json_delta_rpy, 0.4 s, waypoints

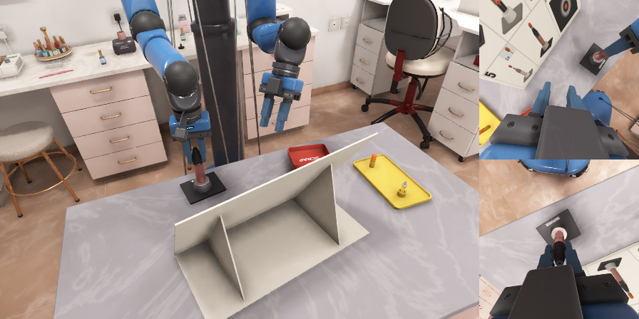R 514 81 116, 0 0 -100, -29 96 0, 25. L 450 275 183, 43 -21 -88, -45 -89 -1, 34. Base. Camera 1146 339 630, -76 -17 -62, -16 98 -7

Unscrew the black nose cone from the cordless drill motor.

{"right": {"position": {"x": 0.2, "y": 0.1, "z": -0.3}, "rotation": {"roll": 0.0, "pitch": 0.0, "yaw": 0.2}, "grip": 0.43}, "left": {"position": {"x": 0.1, "y": 0.1, "z": -0.1}}, "base": {"forward": 0.0, "left": 0.2, "turn_left": -0.1}}
